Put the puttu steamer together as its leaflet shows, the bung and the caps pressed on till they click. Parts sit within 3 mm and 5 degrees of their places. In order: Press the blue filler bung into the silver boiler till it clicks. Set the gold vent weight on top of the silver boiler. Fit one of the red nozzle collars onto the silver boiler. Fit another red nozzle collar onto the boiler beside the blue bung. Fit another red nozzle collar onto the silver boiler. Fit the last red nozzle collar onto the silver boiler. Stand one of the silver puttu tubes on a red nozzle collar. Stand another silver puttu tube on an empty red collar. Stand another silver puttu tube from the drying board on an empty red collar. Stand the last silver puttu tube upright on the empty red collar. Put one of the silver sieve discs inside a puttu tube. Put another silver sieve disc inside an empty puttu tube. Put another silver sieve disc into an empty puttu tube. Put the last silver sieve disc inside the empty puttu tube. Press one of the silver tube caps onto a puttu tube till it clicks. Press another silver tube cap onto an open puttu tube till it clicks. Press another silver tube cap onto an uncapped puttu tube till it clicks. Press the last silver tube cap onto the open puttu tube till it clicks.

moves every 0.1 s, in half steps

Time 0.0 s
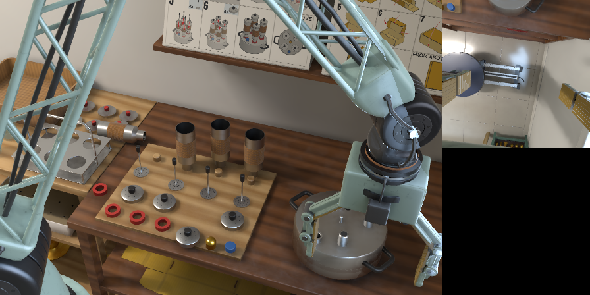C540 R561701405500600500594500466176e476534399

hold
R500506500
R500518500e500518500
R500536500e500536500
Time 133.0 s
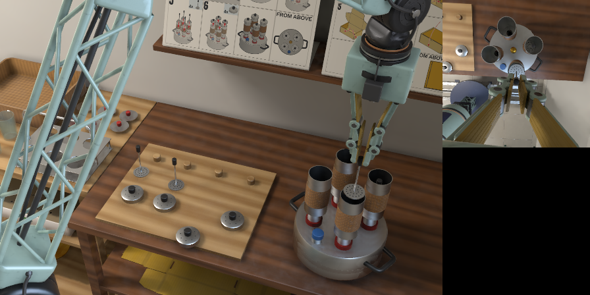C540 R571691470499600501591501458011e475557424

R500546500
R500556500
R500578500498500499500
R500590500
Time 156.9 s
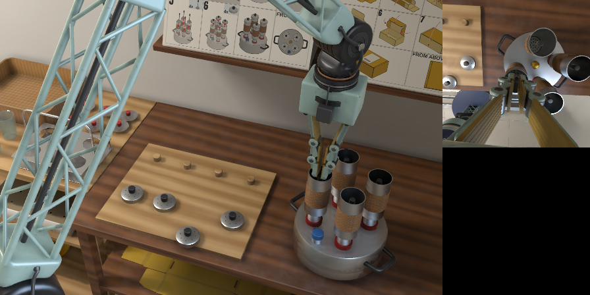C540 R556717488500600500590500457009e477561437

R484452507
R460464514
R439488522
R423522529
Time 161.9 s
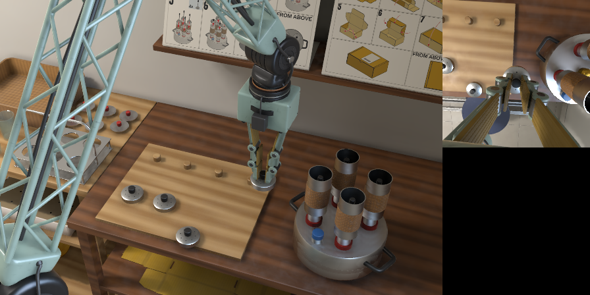C540 R524733502499600501591501458018e467560446

R567406484
R576414481
R584424479
R595440476
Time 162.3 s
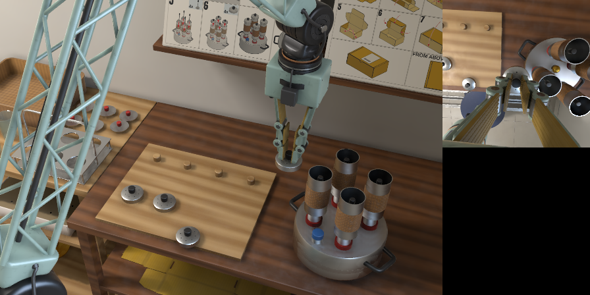C540 R540712497499600501591501458018e466557439

R604456472
R611476472
R614490471
R617500471
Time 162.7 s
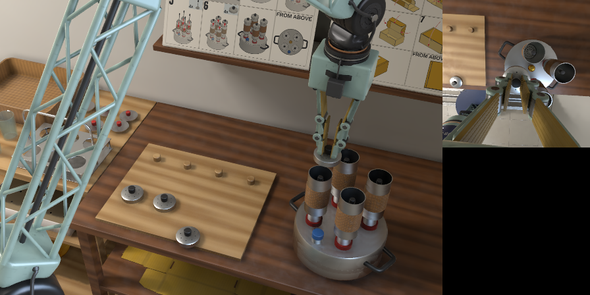C540 R562705492498600500591502458018e478561437

R615504470
R611512472
R600522475
R573528482
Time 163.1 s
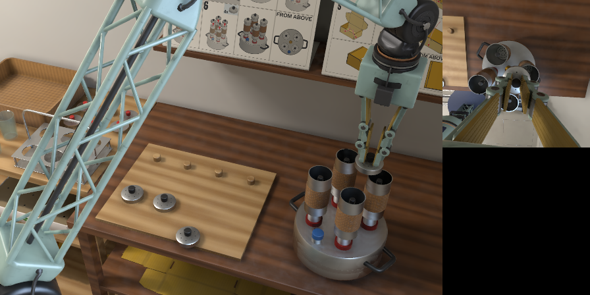C540 R585707486498600500591502458018e493570437

R540530491
R515520497
hold
R500502500498500499500
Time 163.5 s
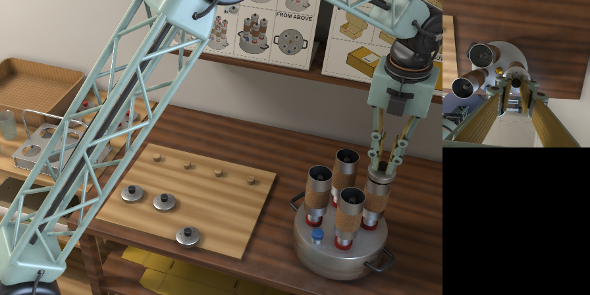C540 R590711485500600500591500458018e496573438

hold
hold
hold
R501510498
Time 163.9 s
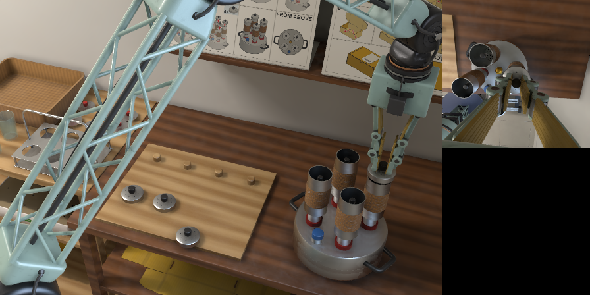C540 R590711485499600499591500458018e497573438

R501520498
R500528500
R498528499
R500526500501502498500
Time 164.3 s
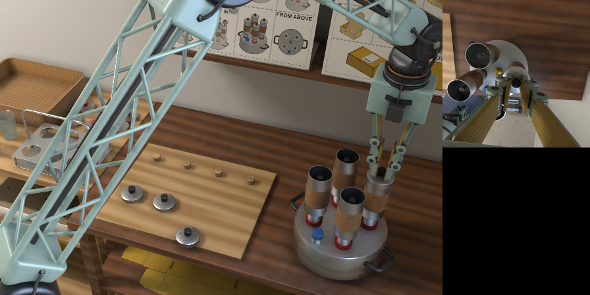C540 R590716485499600499591500458018e498574439

R500526500
R500532500
R498538499
R498540499
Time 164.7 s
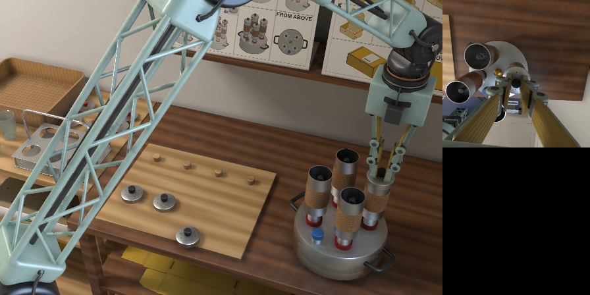C540 R590716485500600500590500457018e499574439

hold
R500540500
hold
R500536500
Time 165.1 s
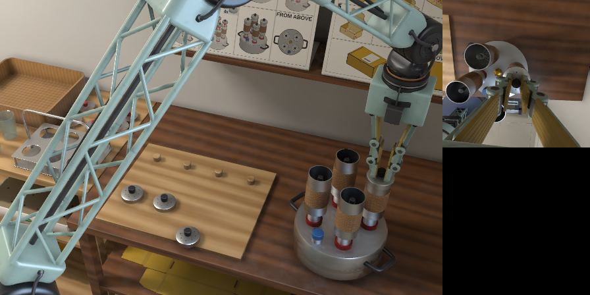C540 R590716485500600500590500457018e499574439

R498522499
R498504499
R500490500
R500476500
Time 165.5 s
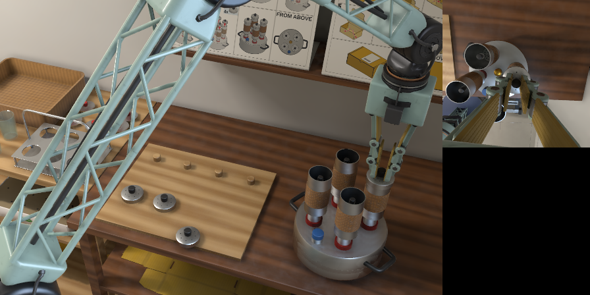C540 R590716485500600500590500457018e498574439

R500476500
hold
hold
hold
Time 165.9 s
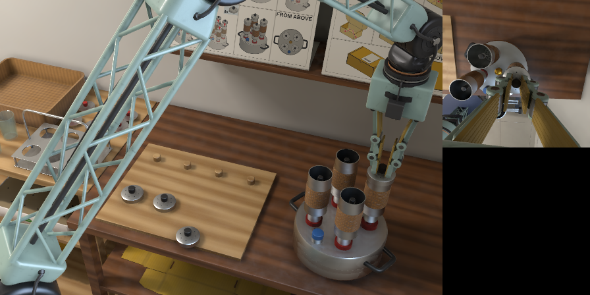C540 R590713485500600500590500457018e497573438

hold
R500510500
R500520500
R500518500
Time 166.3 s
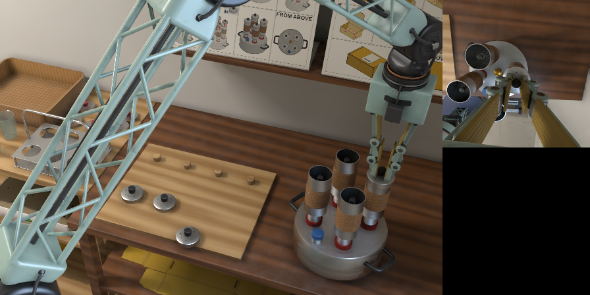C540 R590716485500600500590500457018e498574439

R500504500500500500513
hold
R500500500
hold
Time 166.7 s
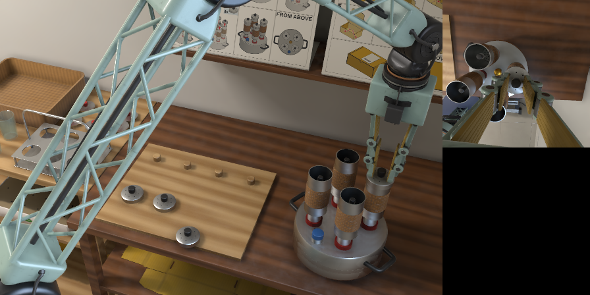C540 R590716485500600500590500457031e498574439

R500498500
R500484500
R498468499
R496452500
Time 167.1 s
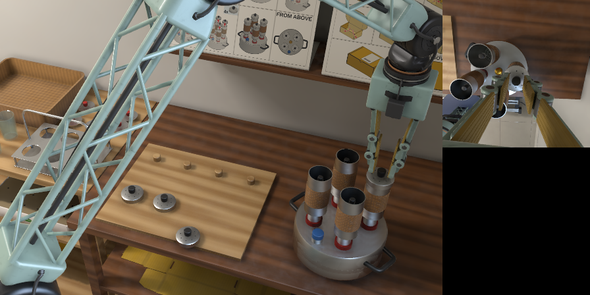C540 R590711485500600500590500457031e497573438

R487448502
R459460504
R425476505
R401494507
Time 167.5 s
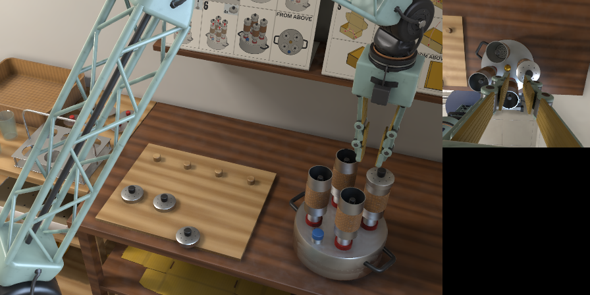C540 R582704486500600500590500457031e488567436

R389504507499500502511
R387512508
R387516508
R387522508
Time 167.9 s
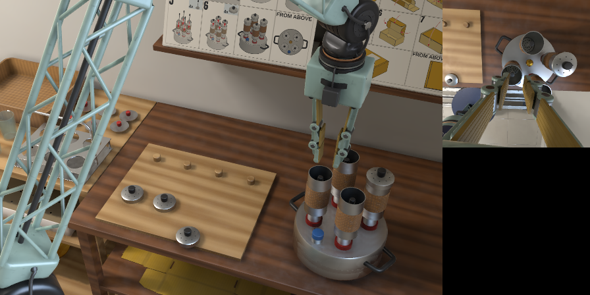C540 R555707487501600500590499457033e473558434

R388528506
R392536507
R394544508
R398554508
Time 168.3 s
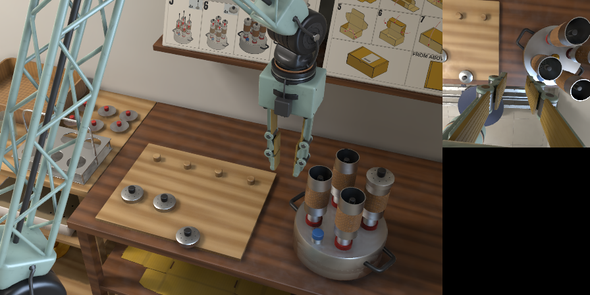C540 R533715489501600499590499457042e462554434

R403562508
R408566507
R408570507
R408570507
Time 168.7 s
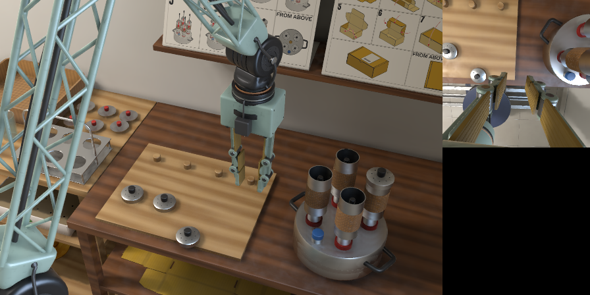C540 R513729490501600499590499457042e458554438

R408572507
R409572505
R411572506
R411572506
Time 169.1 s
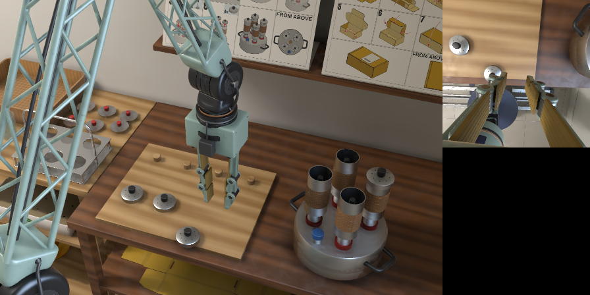C540 R494744491501600499590499457042e456556447

R413572507
R418578506
R430576505503498502500
R453564505
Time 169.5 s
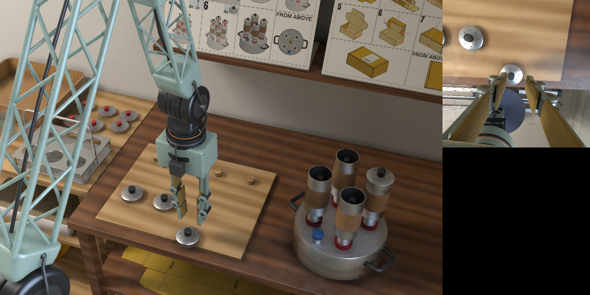C540 R478760492501600500591499458042e456562461

R476544502
R493524500
hold
hold
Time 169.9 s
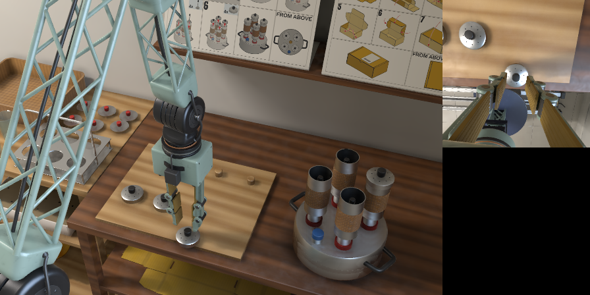C540 R476764492500600500591500458042e459566467

R501500503
hold
hold
hold
R498512499
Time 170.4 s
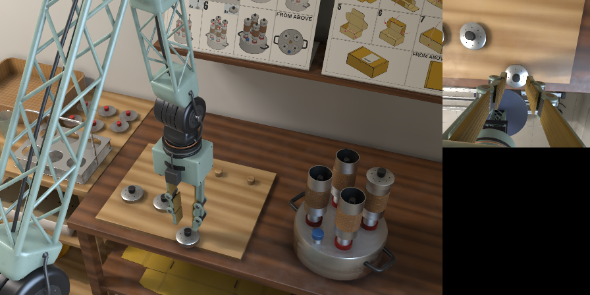C540 R476764492500600500591500458042e459566467

R499526497
R501538498
R500542500
R500536500
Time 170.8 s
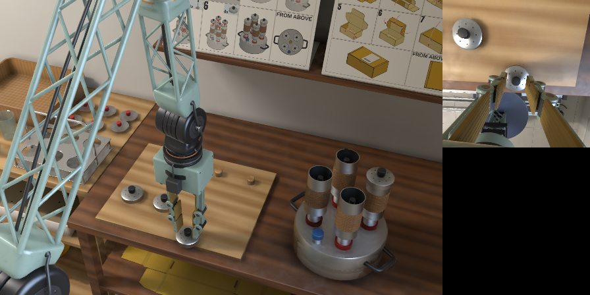C540 R476772492500600500591500458042e463571473

R500524500500500500500
R499510497
hold
hold
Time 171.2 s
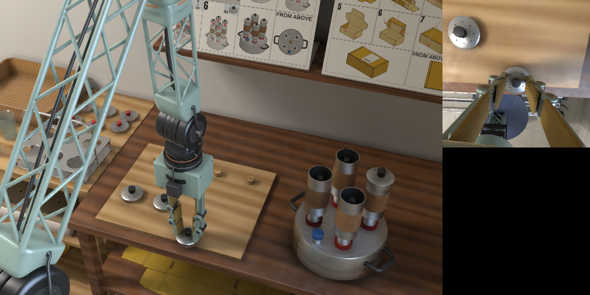C540 R476774492500600500591500458042e465573476

R499500502500500500466
hold
R500500500
hold
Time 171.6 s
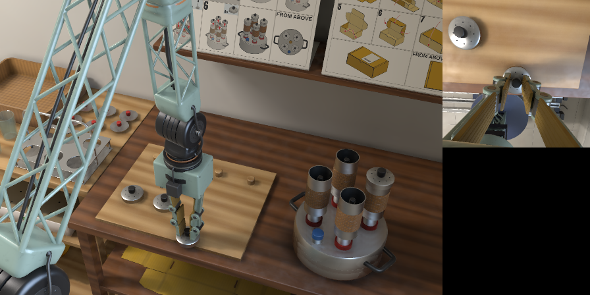C540 R476774492500600500591500458020e465573476

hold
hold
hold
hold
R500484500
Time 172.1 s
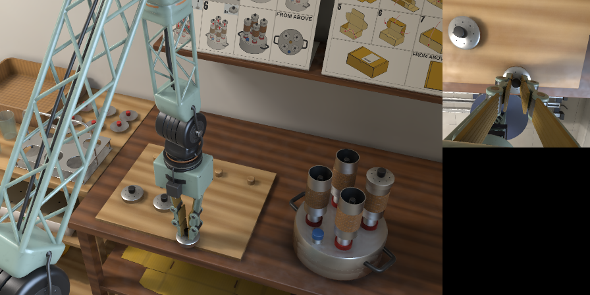C540 R476774492500600500591500458018e465573476

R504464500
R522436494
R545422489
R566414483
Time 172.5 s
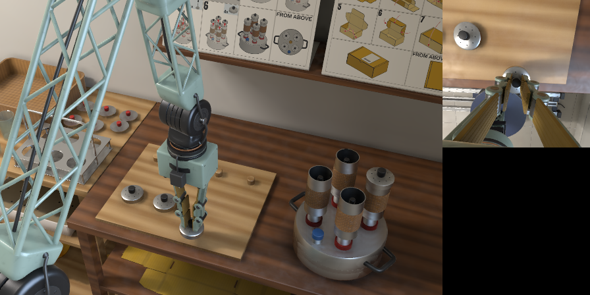C540 R480763491500600501591500458020e461565464

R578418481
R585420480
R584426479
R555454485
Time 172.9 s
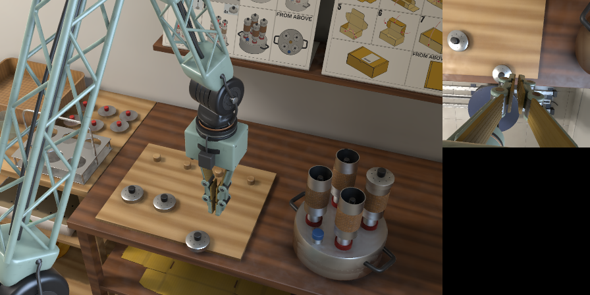C540 R497746487499600501591502458006e460557446

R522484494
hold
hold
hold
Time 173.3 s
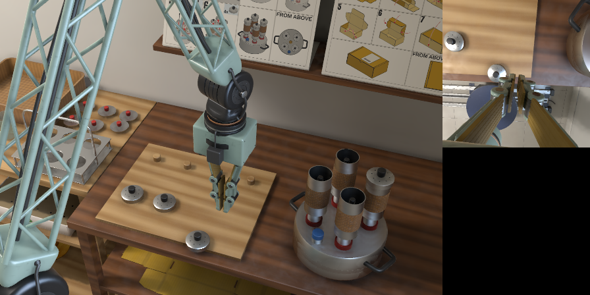C540 R500744487499600500591501458006e459556445

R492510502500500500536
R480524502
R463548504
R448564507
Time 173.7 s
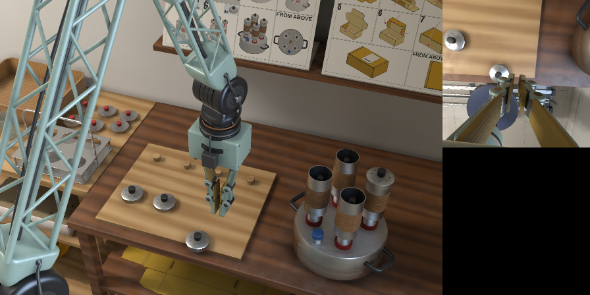C540 R496749487499600500591501458017e461558449

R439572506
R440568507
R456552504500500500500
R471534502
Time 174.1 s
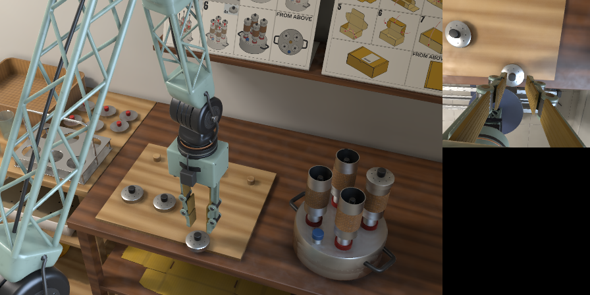C540 R484763488501600499591499458042e463565462

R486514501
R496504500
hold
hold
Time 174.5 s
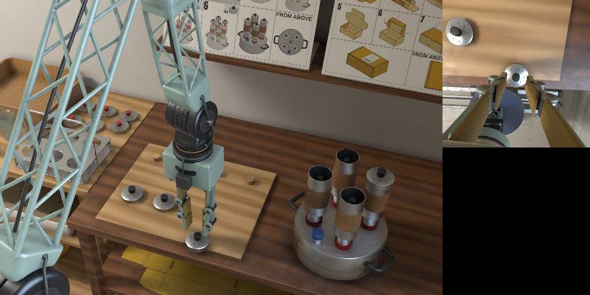C540 R483765488500600500591500458042e463566464

hold
R500512500
R500524500
R499538502
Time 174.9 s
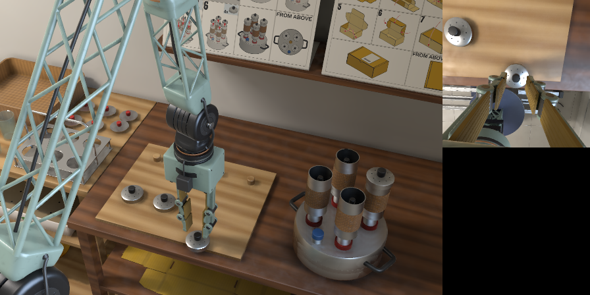C540 R483767488500600500591500458042e465568466

R498540499
R500534500
R500522500
hold
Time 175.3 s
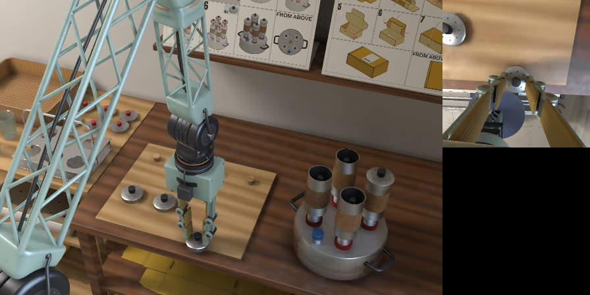C540 R482774488500600500591500458042e470573472

hold
R500500500
R500502500500500500466
hold
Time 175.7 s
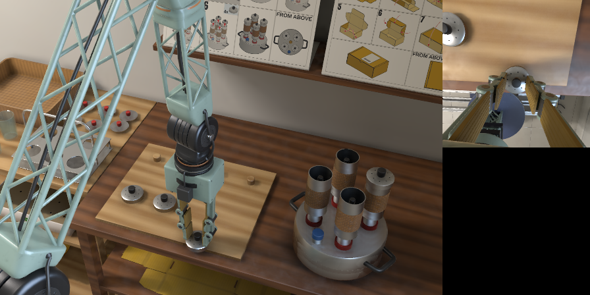C540 R482774488500600500591500458042e470574472

R500500500
hold
hold
hold
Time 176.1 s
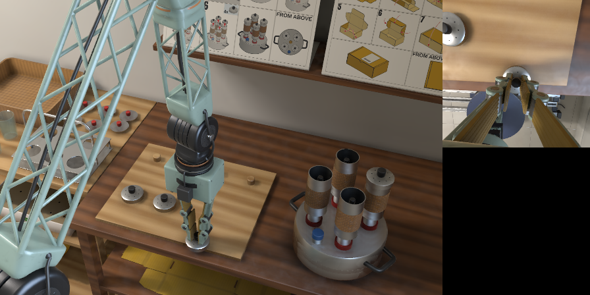C540 R482774488500600500591500458018e470574472

hold
hold
R500484500
R504464500
R519440495
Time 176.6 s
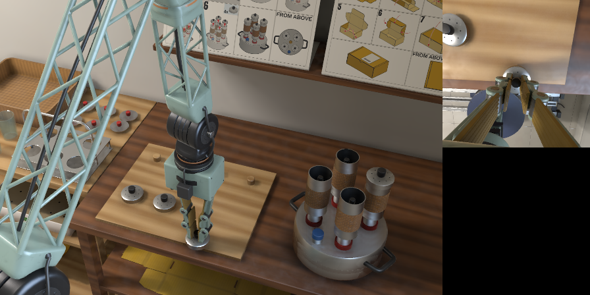C540 R482772488500600500591500458018e468571469

R540424491
R558414487
R569416485
R577420482
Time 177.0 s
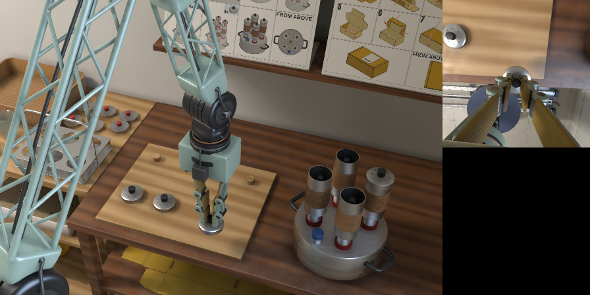C540 R493754486499600500591501458018e463561452

R580422482
R582422483
R582422483
R582422483
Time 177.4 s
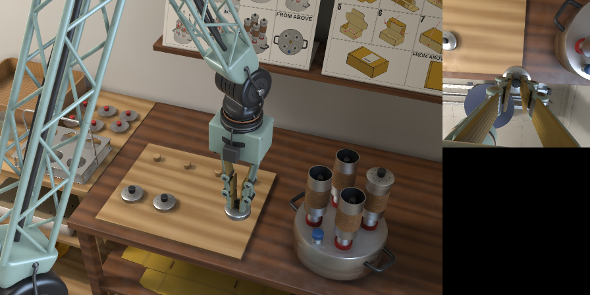C540 R510737483499600501591502458018e461555439

R582422483
R582424483
R582424483
R584426482
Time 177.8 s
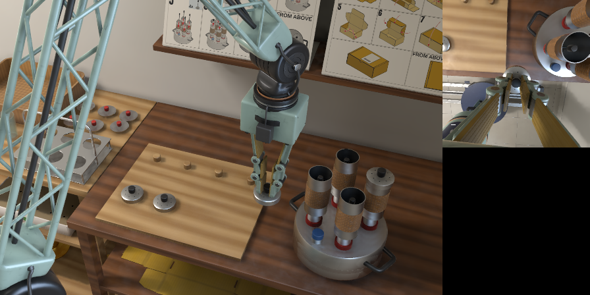C540 R527721479499600501591501458018e460552430

R587430481
R595440479
R600452479
R605470478
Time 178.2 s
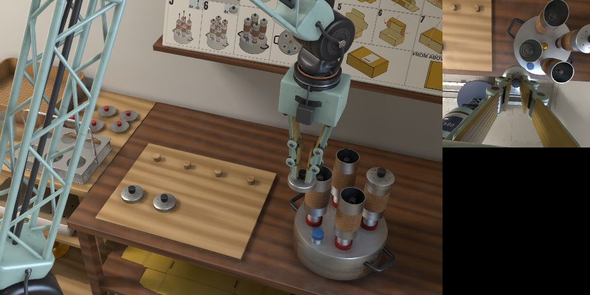C540 R546707475498600500591502458018e465553426

R608484477
R606504476
R595518479
R565530487
